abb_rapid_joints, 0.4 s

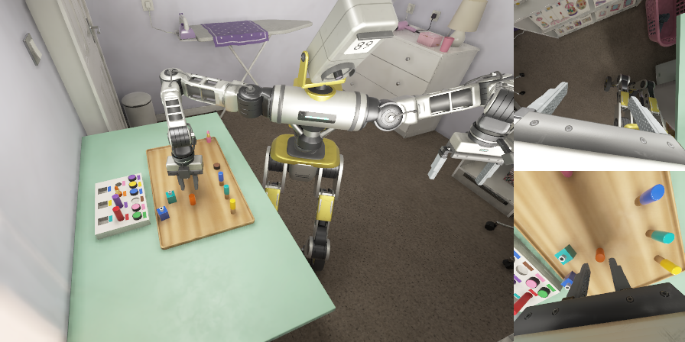R joints 78 105 -87 132 -93 82 13, 255 -400 94, 0 0 -100, -24 97 0, 35. L joints 20 110 5 120 120 -102 31, 282 372 297, 0 0 -100, 0 -100 0, 110. Torso joints 339. Base. Camera 892 -83 781, -74 -10 -67, -15 99 3
T_ROB_R: MoveAbsJ [78.0,104.8,-86.8,132.1,-93.2,81.9,13.5], vmax, fine, tool0;
T_ROB_R: g_MoveTo 35.1;
T_ROB_L: MoveAbsJ [20.0,110.2,5.5,120.3,120.3,-101.7,30.8], vmax, fine, tool0;
T_ROB_L: g_MoveTo 110.0;
Set_torso [338.8];
Set_base [0.0,0.0,0.0];

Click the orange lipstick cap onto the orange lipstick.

T_ROB_R: MoveAbsJ [77.5,104.6,-87.3,131.9,-93.6,81.0,13.6], vmax, fine, tool0;
